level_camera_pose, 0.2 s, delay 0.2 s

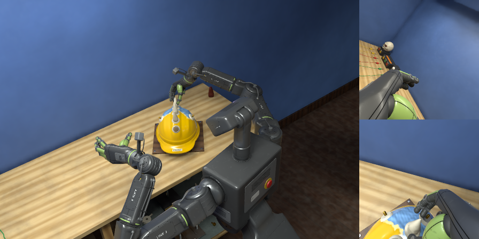R -121 1209 1729, -28 88 -37, -50 20 84, 40, tips 15 19 124, 24 74 126, 6 74 126, -10 41 64, -22 40 58. L -319 947 1141, -21 16 96, 98 3 21, 96, tips 15 12 123, 21 -106 124, 4 -106 125, -13 -107 122, -28 -104 102. Base. Camera 1422, -5 61 79, 100 8 0
R470802682472588463450520584040t500500500i500500500m500500500r500500500l500500500 L420737535479516596598503521096t500500500i500500500m500500500r500500500l500500500 B500500500

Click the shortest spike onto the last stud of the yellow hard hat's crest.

R472800684472588463451520585040r500499501l501500501
